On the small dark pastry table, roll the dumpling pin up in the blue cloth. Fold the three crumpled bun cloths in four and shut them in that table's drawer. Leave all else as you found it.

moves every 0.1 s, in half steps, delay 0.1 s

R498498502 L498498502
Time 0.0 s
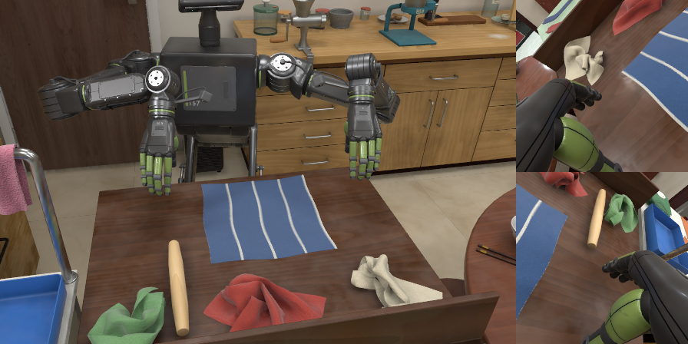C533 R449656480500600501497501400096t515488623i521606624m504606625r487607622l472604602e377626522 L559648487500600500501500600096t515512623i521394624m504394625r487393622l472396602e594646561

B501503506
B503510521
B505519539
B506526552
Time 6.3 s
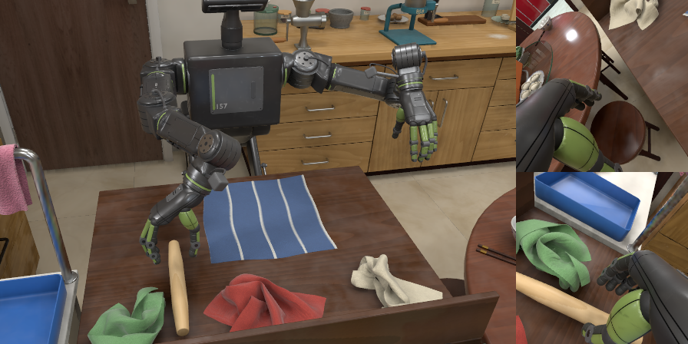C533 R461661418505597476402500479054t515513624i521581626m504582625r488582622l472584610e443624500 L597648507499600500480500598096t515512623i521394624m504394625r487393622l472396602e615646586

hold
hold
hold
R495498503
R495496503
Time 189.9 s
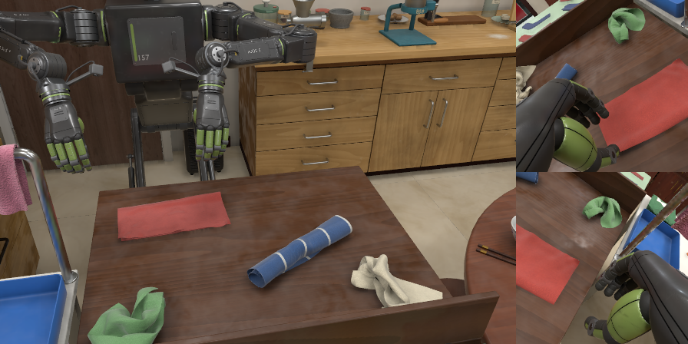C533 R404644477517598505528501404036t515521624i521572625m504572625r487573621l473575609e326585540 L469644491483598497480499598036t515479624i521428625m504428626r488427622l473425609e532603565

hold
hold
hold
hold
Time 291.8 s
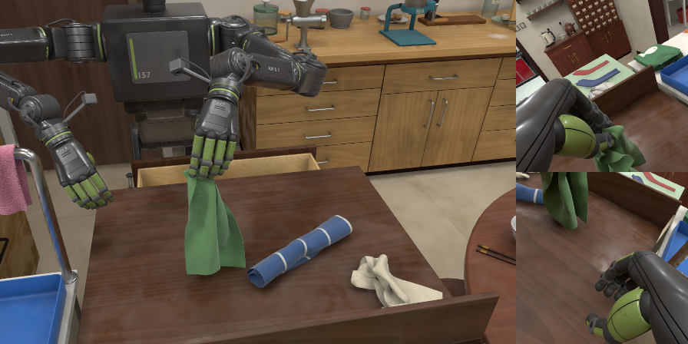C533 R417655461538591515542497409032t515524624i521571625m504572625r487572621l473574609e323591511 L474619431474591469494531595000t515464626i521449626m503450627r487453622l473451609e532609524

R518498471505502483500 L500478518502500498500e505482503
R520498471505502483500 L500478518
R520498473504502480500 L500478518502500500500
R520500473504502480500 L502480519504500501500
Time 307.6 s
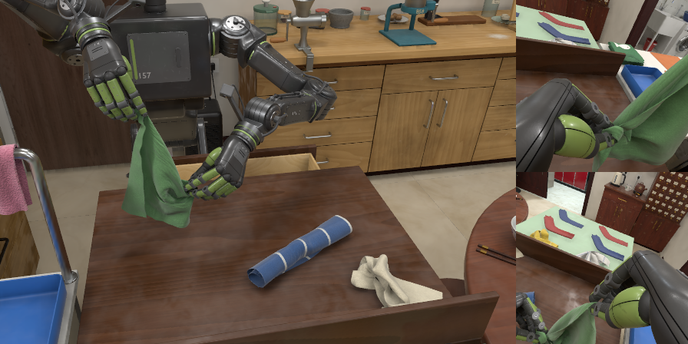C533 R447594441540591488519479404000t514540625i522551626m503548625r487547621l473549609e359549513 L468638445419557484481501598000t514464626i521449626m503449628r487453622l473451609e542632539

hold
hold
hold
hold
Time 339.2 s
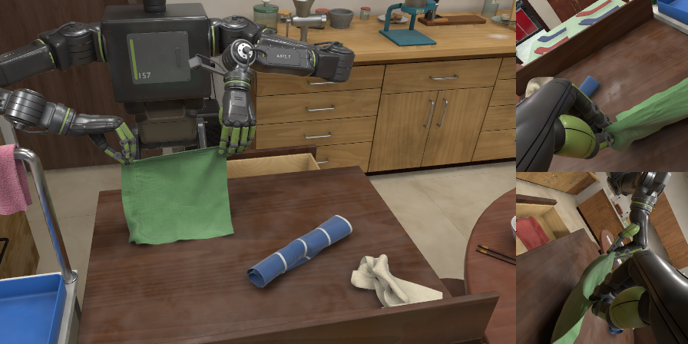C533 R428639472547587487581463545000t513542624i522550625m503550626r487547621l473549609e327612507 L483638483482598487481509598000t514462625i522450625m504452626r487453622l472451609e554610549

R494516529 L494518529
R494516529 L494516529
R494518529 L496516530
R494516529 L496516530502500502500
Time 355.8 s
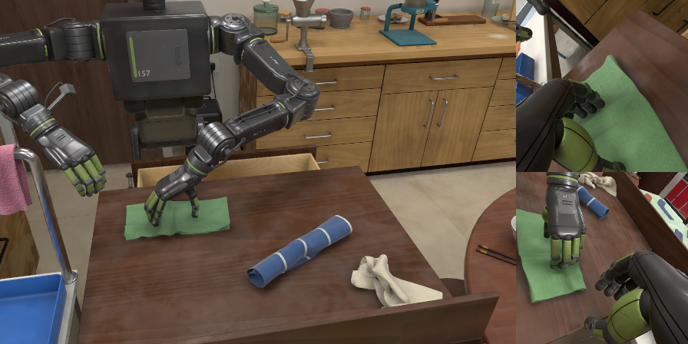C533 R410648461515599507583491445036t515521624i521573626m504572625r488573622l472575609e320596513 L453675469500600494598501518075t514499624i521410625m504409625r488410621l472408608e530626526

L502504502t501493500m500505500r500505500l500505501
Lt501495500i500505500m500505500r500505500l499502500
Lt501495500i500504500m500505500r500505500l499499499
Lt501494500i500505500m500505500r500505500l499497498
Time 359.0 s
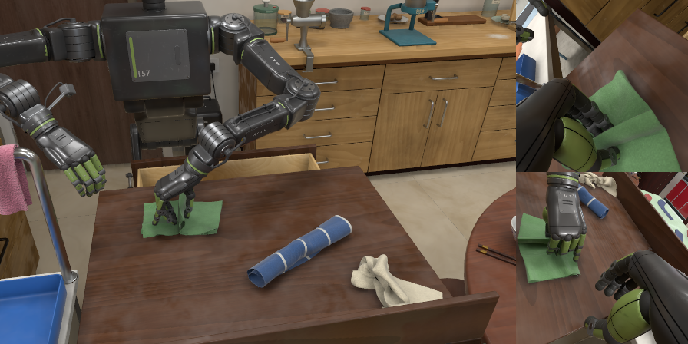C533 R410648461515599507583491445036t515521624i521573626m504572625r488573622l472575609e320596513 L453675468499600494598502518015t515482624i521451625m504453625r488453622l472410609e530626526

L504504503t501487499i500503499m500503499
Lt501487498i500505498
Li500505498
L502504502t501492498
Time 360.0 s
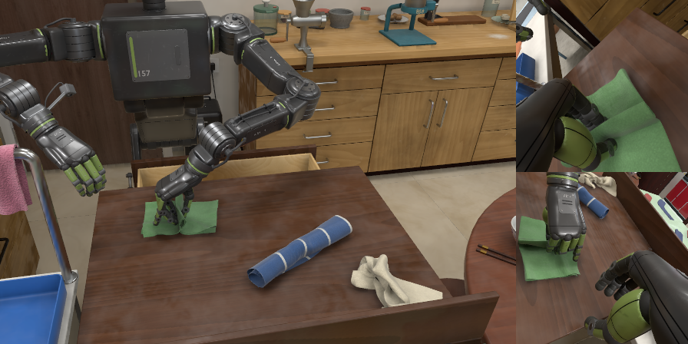C533 R410648461515599507583491445036t515521624i521573626m504572625r488573622l472575609e320596513 L454675468499600494598502518001t515471624i520455624m504455624r488453622l472410609e530626526

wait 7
L500502502
hold
L500504502
hold
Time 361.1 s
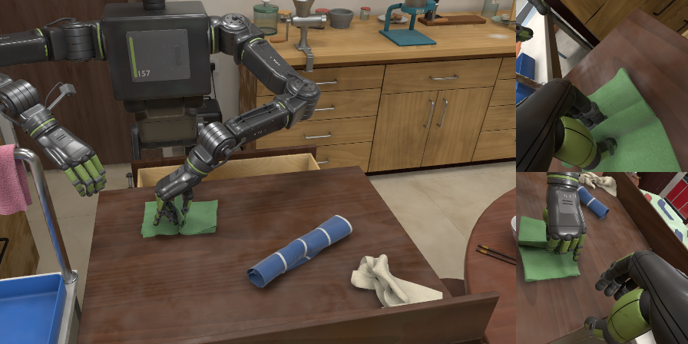C533 R410648461515599507583491445036t515521624i521573626m504572625r488573622l472575609e320596513 L453675468499600494598502518001t515470624i521454624m504454625r488453622l472410609e530626526

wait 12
L502496502
L502494502
L500488502
L499482504
L502478502
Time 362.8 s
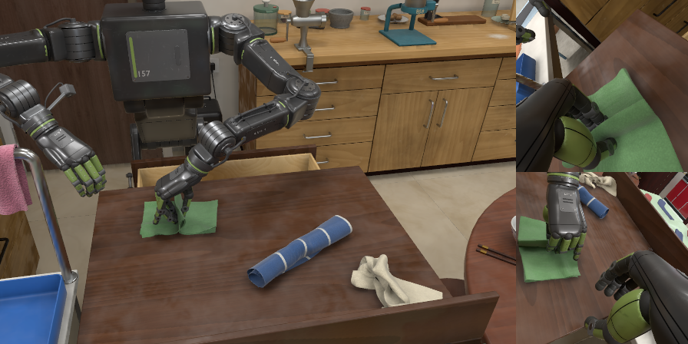C533 R410648461515599507583491445036t515521624i521573626m504572625r488573622l472575609e320596513 L453673468499600495598502518001t515470624i521454624m504454625r488453622l472410609e530625526

L502476502
L502476502
L502476502
L502476502
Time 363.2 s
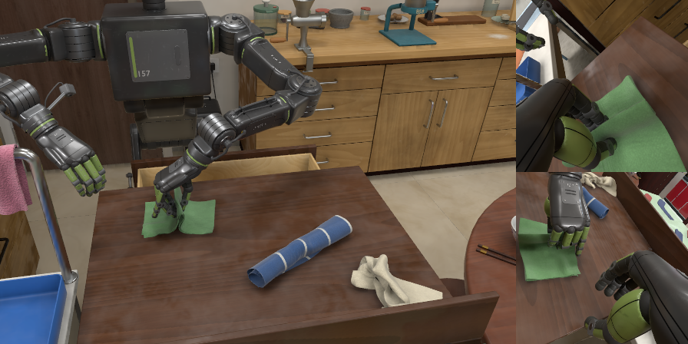C533 R410648461515599507583491445036t515521624i521573626m504572625r488573622l472575609e320596513 L453669469499600495598502518001t515470624i521454624m504454625r488453622l472410609e531623526

L502474502
L502474502
L502476502
L500476502
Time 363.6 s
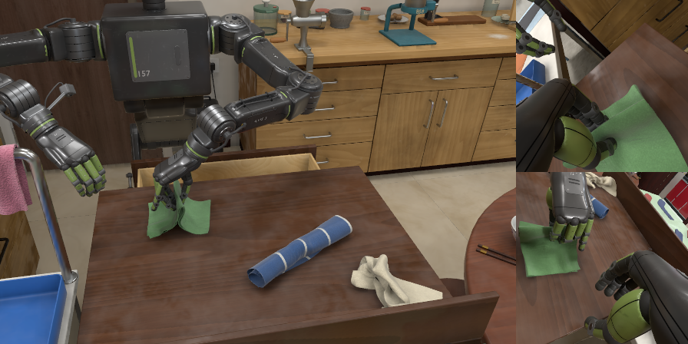C533 R410648461515599507583491445036t515521624i521573626m504572625r488573622l472575609e320596513 L454664469499600494598502518001t515470624i521454624m504454625r488453622l472410609e531621526

L499476504
L499476504
L501476504
L502474502
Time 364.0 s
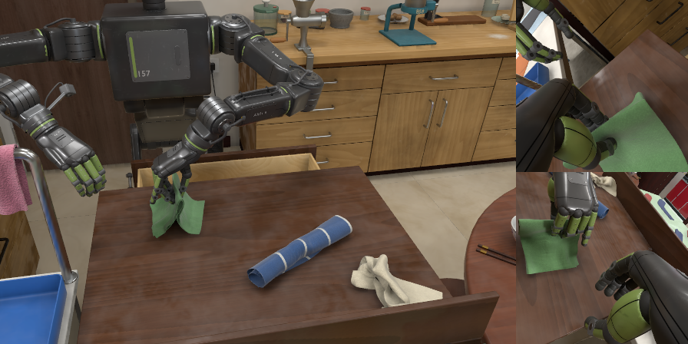C533 R410648461515599507583491445036t515521624i521573626m504572625r488573622l472575609e320596513 L453659469499600494598502518001t515470624i521454624m504454625r488453622l472410609e531619525

L502474502
L500476502
L499476504
L499476504e499484496
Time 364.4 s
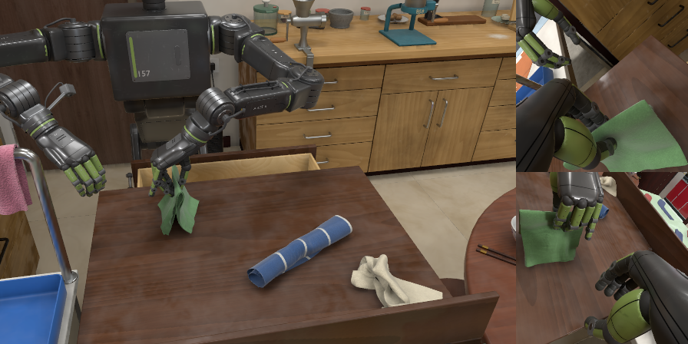C533 R410648461515599507583491445036t515521624i521573626m504572625r488573622l472575609e320596513 L453654469499600494598502518001t515470624i521454624m504454625r488453622l472410609e531617525

L499476504e502482498
L499478504
L499480504
L499482504
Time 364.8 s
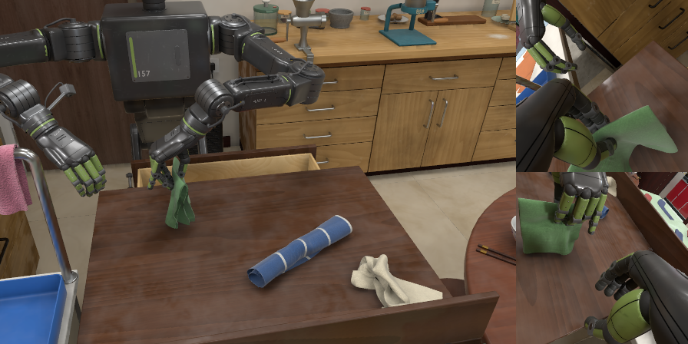C533 R410648461515599507583491445036t515521624i521573626m504572625r488573622l472575609e320596513 L453650470499600494598502518001t515470624i521454624m504454625r488453622l472410609e531614524

L499488504
L502494502
hold
L502498502
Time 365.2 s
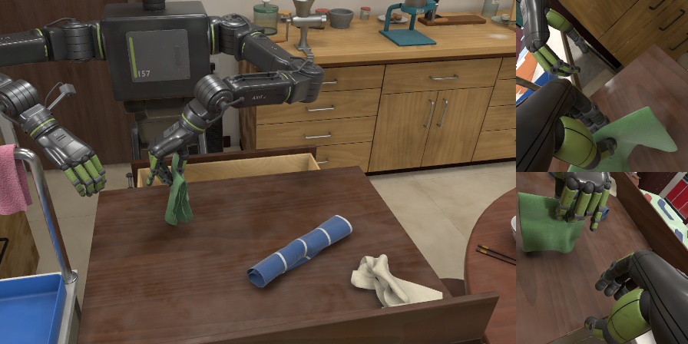C533 R410648461515599507583491445036t515521624i521573626m504572625r488573622l472575609e320596513 L453648470499600494598502518001t515470624i521454624m504454625r488453622l472410609e531613524

hold
hold
hold
hold
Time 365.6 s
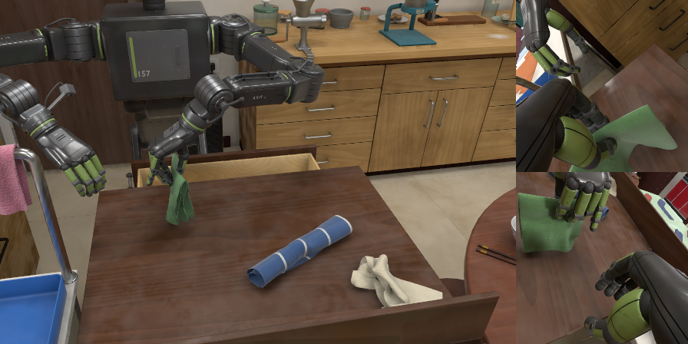C533 R410648461515599507583491445036t515521624i521573626m504572625r488573622l472575609e320596513 L452648470499600494598502518001t515470624i521454624m504454625r488453622l472410609e531613524

hold
hold
hold
hold
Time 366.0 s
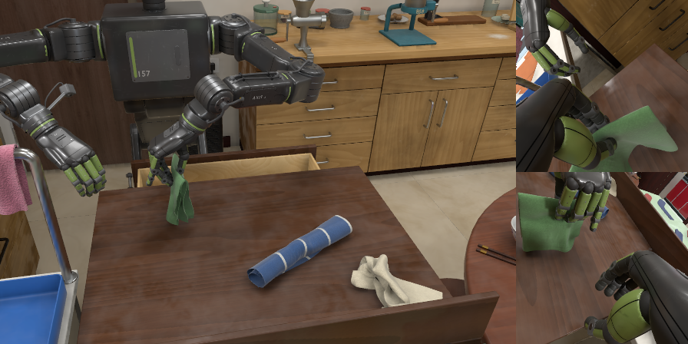C533 R410648461515599507583491445036t515521624i521573626m504572625r488573622l472575609e320596513 L452648470499600494598502518001t515470624i521454624m504454625r488453622l472410609e531613524

hold
hold
hold
hold
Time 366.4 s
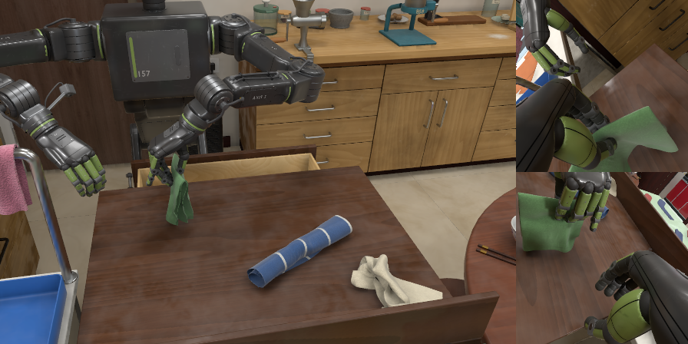C533 R410648461515599507583491445036t515521624i521573626m504572625r488573622l472575609e320596513 L452648470499600494598502518001t515470624i521454624m504454625r488453622l472410609e531613524

hold
hold
hold
hold
hold
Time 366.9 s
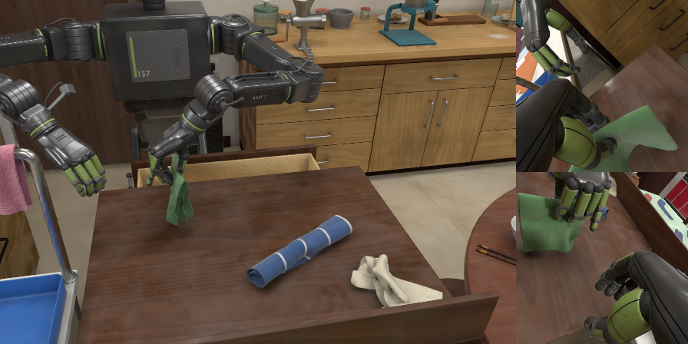C533 R410648461515599507583491445036t515521624i521573626m504572625r488573622l472575609e320596513 L452648470499600494598502518001t515470624i521454624m504454625r488453622l472410609e531613524

hold
B496500500
B485500501
B469500502
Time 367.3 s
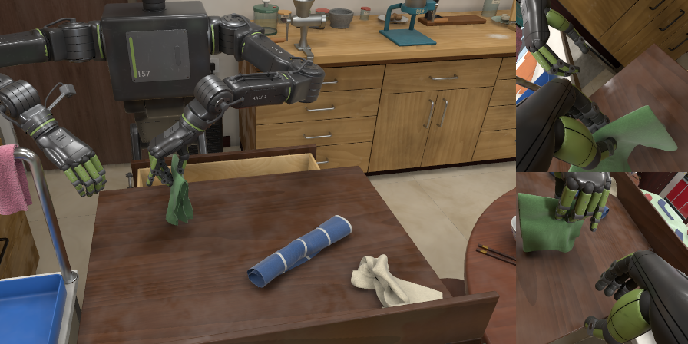C533 R410648461515599507583491445036t515521624i521573626m504572625r488573622l472575609e320596513 L452649470499600495598502518001t515470624i521454624m504454625r488453622l472410609e531613524

B456500502
B451499502
B456499502
B468500502
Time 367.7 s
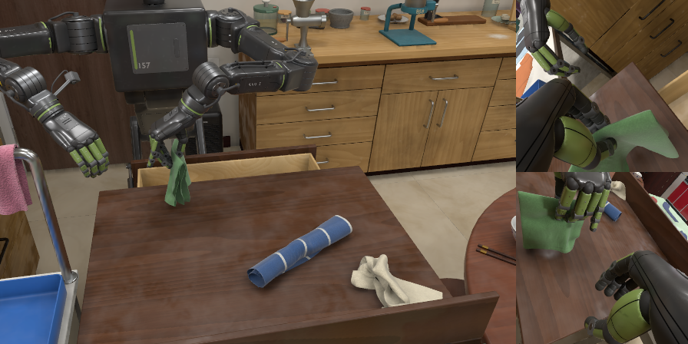C533 R407647481515599506583491446036t515521624i521573626m504572625r488573622l472575609e317596529 L449647490499600494598502518001t515470624i521454624m504454625r488453622l472410609e529612541

B486500501
hold
hold
L500500498502500500500
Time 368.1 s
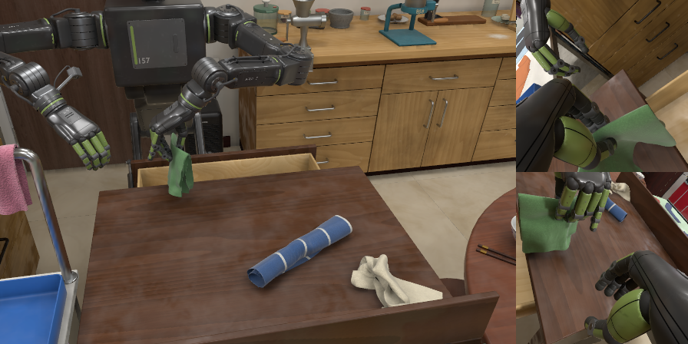C533 R406648485515599507583491446036t515521624i521573626m504572625r488573622l472575609e316596536 L449648494499600494598502519001t515470624i521454624m504454625r488453622l472410609e526613549

hold
hold
hold
hold
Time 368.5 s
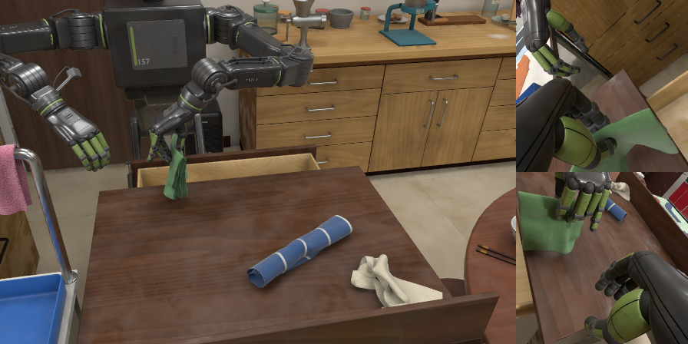C533 R406647486515599507583491446036t515521624i521573626m504572625r488573622l472575609e316596536 L448648495499600495598502519001t515470624i521454624m504454625r488453622l472410609e527613549

hold
hold
hold
hold
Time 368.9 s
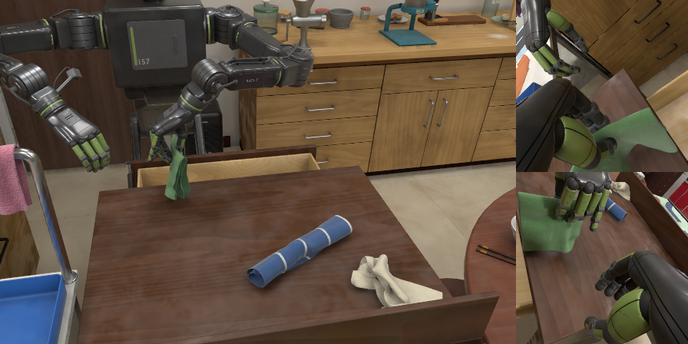C533 R406648485515599507583491446036t515521624i521573626m504572625r488573622l472575609e316596536 L448648494499600495598502519001t515470624i521454624m504454625r488453622l472410609e527613549

hold
hold
hold
hold
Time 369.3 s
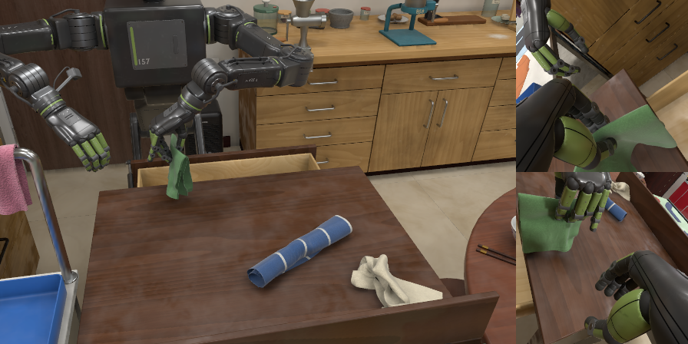C533 R406648485515599507583491446036t515521624i521573626m504572625r488573622l472575609e316596536 L448648494499600495598502519001t515470624i521454624m504454625r488453622l472410609e527613549

hold
hold
hold
hold
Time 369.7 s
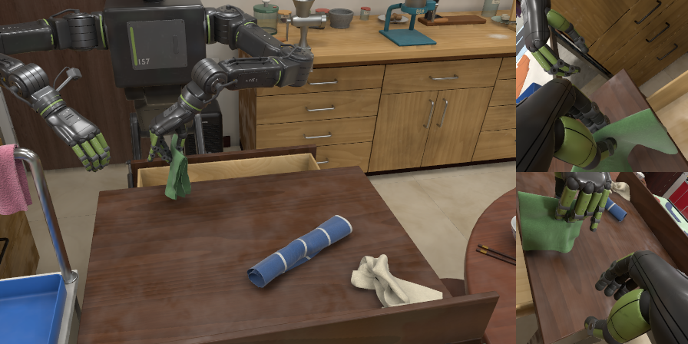C533 R406648485515599507583491446036t515521624i521573626m504572625r488573622l472575609e316596536 L448648494499600495598502519001t515470624i521454624m504454625r488453622l472410609e527613549

hold
hold
hold
hold
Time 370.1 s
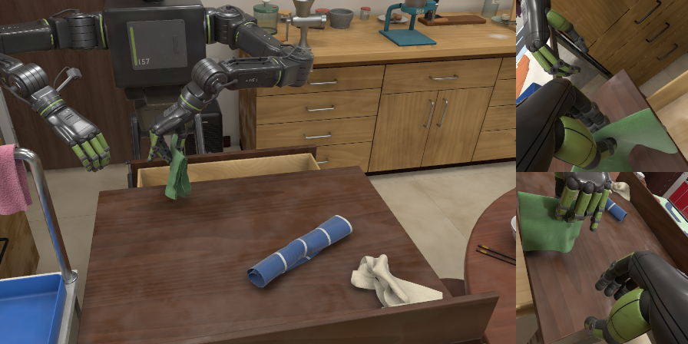C533 R406648485515599507583491446036t515521624i521573626m504572625r488573622l472575609e316596536 L448648494499600495598502519001t515470624i521454624m504454625r488453622l472410609e527613549

hold
hold
hold
hold
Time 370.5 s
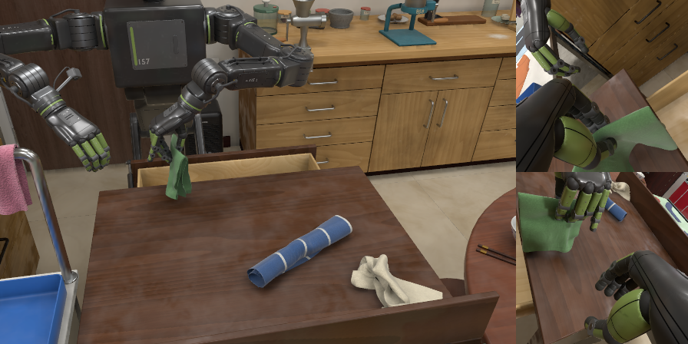C533 R406648485515599507583491446036t515521624i521573626m504572625r488573622l472575609e316596536 L448648494499600495598502519001t515470624i521454624m504454625r488453622l472410609e527613549

hold
hold
L498498508
L495498515
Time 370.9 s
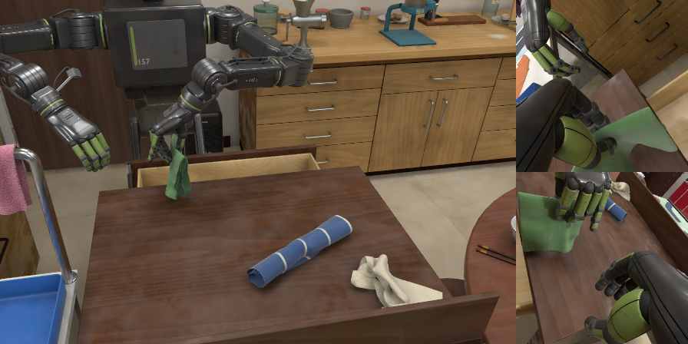C533 R406648485515599507583491446036t515521624i521573626m504572625r488573622l472575609e316596536 L448648494499600495598502519001t515470624i521454624m504454625r488453622l472410609e527613549

L489498524
L486498530
L483498533
L483498533502500500500
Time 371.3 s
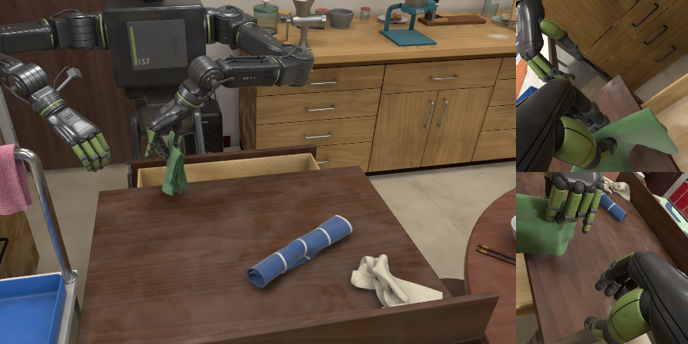C533 R406648485515599507583491446036t515521624i521573626m504572625r488573622l472575609e316596536 L446648499500600495598501519001t515470624i521454624m504454625r488453622l472410609e527613550

L482498535
L483498533
L483498533500500498500
L485498532
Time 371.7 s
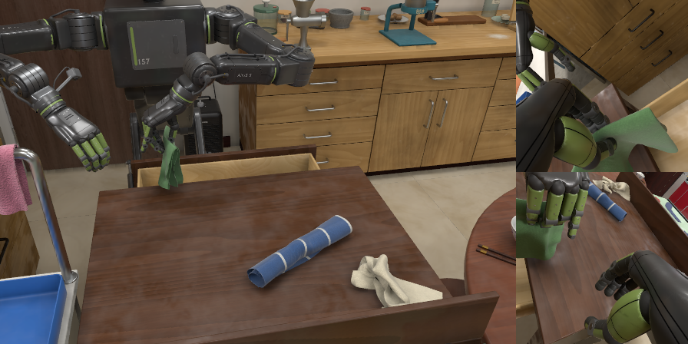C533 R406648485515599507583491446036t515521624i521573626m504572625r488573622l472575609e316596536 L442648506500600496598501519001t515470624i521454624m504454625r488453622l472410609e528613550

L486496530
L486498528502498500500
L488500528
L488504526502500502500e500498500
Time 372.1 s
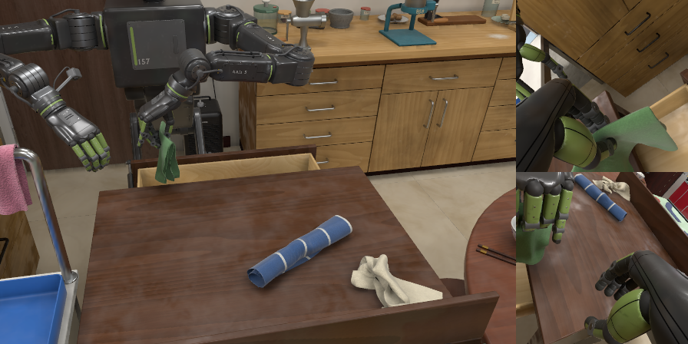C533 R406648485515599507583491446036t515521624i521573626m504572625r488573622l472575609e316596536 L438648512501600497598500520001t515470624i521454624m504454625r488453622l472410609e528613550

L488510526
L488516526501500504500
L490524527501500504500
L490528527501500504500
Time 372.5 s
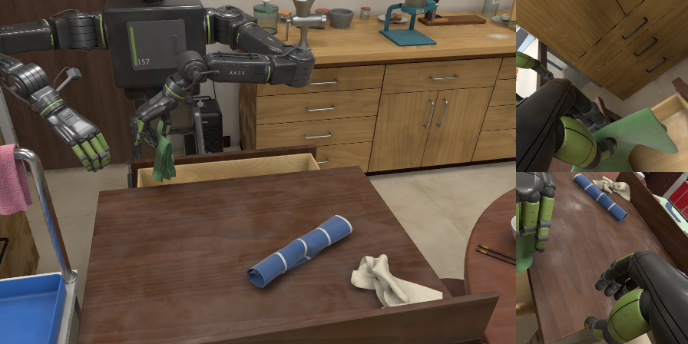C533 R406648485515599507583491446036t515521624i521573626m504572625r488573622l472575609e316596536 L436651517498600497598502520001t515470624i521454624m504454625r488453622l472410609e528614551

L493532523
L494534521502500502500
L494536517501500504500
L495536513501500504500
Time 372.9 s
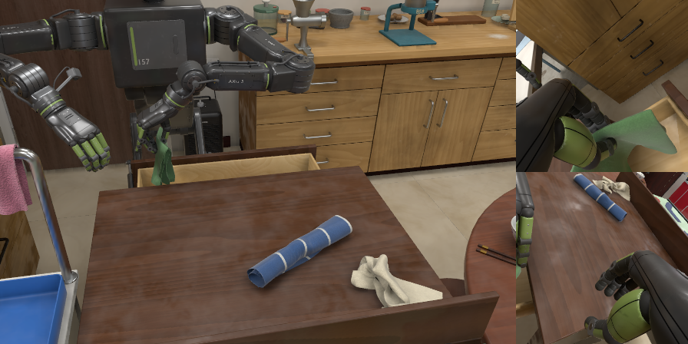C533 R406648485515599507583491446036t515521624i521573626m504572625r488573622l472575609e316596536 L434659522496600498598504520001t515470624i521454624m504454625r488453622l472410609e529618552

L500534510
L501532506499500504500
L503534505
L504536503499500504500
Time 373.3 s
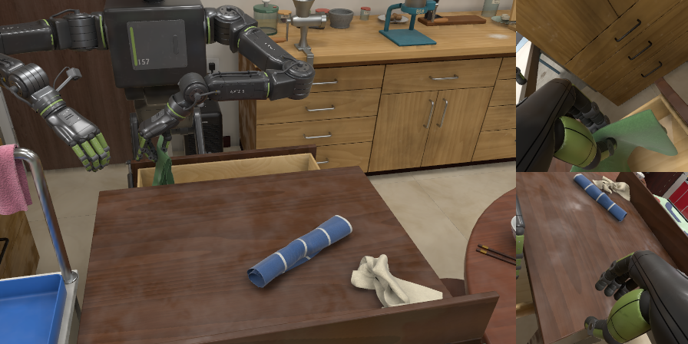C533 R406648485515599507583491446036t515521624i521573626m504572625r488573622l472575609e316596536 L433667523494600499598506520001t515470624i521454624m504454625r488453622l472410609e530624554

L505536503
L505536505499500504500
L507534506
L507532504499500504500
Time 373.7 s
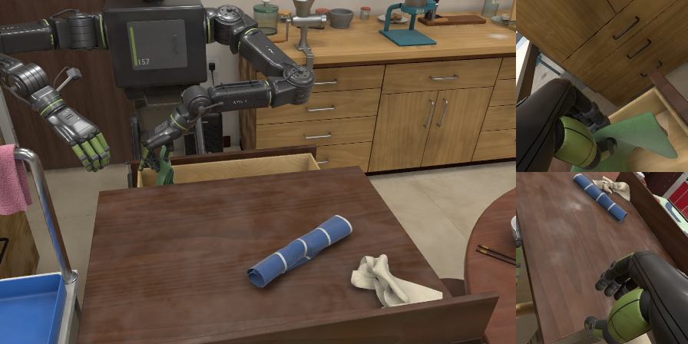C533 R406648485515599507583491446036t515521624i521573626m504572625r488573622l472575609e316596536 L434675524491600499598509520001t515470624i521454624m504454625r488453622l472410609e530629557

L505518503
L502504502
hold
hold
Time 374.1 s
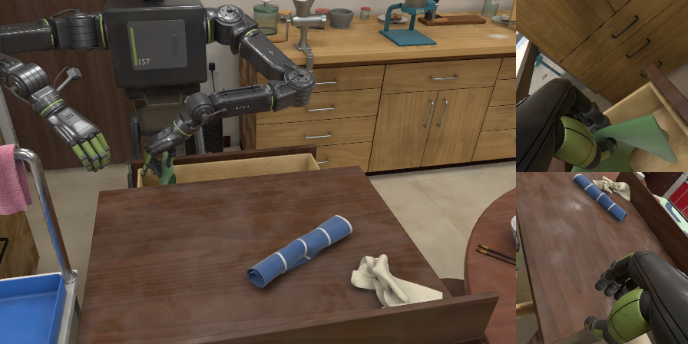C533 R406648485515599507583491446036t515521624i521573626m504572625r488573622l472575609e316596536 L434678524490599498598510520001t515470624i521454624m504454625r488453622l472410609e531631559

hold
hold
hold
hold
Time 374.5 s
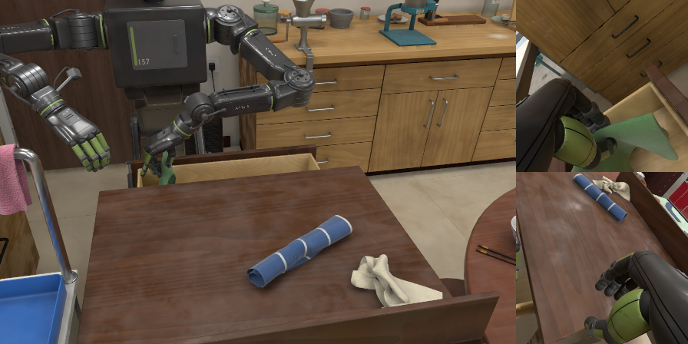C533 R406648485515599507583491446036t515521624i521573626m504572625r488573622l472575609e316596536 L434678524490599498598510520001t515470624i521454624m504454625r488453622l472410609e531631559

hold
L504510503e504498503
L509520504497500504500
L516522503
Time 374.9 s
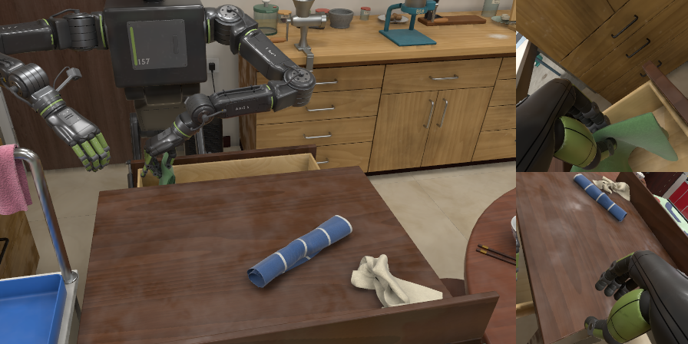C533 R406647485515599507583491446036t515521624i521573626m504572625r488573622l472575609e316596536 L435680524490599498598510519001t515470624i521454624m504454625r488453622l472410609e531631559

L519520506499500504500
L523518507499500506500
L529518508499500506500
L533516509499500506500
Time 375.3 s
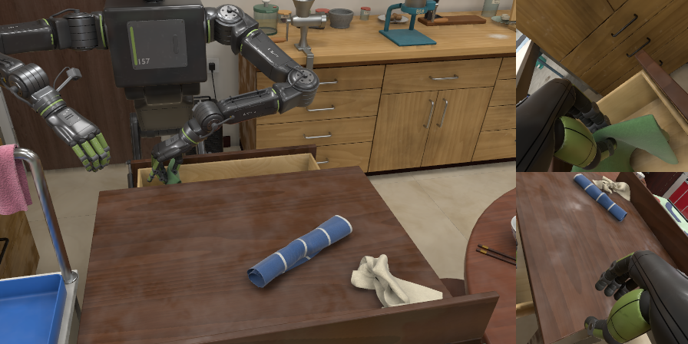C533 R406648485515599507583491446036t515521624i521573626m504572625r488573622l472575609e316596536 L439684524486599497597514519001t515470624i521454624m504454625r488453622l472410609e534633563

L537514510499500506500
L539514510
L539514508499500504500
L539514508499500506500
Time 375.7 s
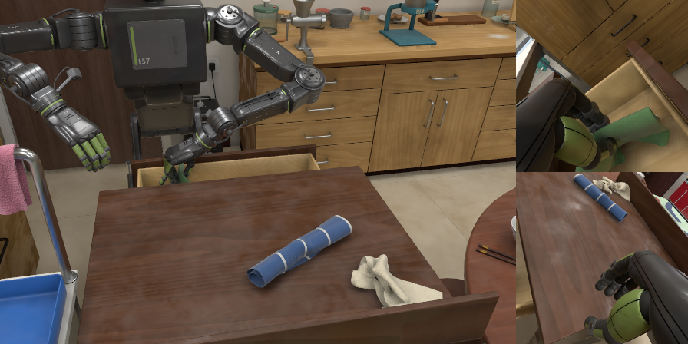C533 R406648485515599507583491446036t515521624i521573626m504572625r488573622l472575609e316596536 L446688526483598496597518519001t515470624i521454624m504454625r488453622l472410609e540634570

L539514508499500506500
L539514510499500504500
L537514510499500504500
L533514509499500506500
